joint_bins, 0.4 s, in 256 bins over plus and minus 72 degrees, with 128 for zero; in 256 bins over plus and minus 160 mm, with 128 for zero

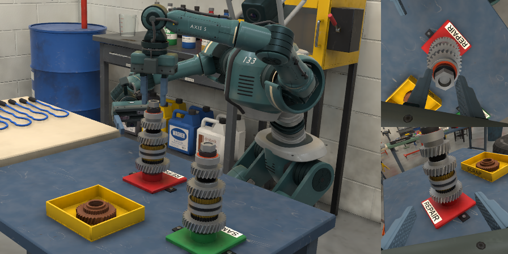R joints 72 22 -77 86 -57 30 -52, 514 123 913, 10 96 -26, 100 -10 0, 92. L joints 126 35 -114 71 118 -99 85, 526 252 1027, -1 -1 -100, -80 60 0, 37. Torso joints 258. Base. Camera 1039 1483 1362, -43 -85 -29, -90 44 4

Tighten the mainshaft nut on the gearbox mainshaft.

128 128 128 128 128 128 128 212 133 127 119 128 134 133 209 86 129 128 128 128
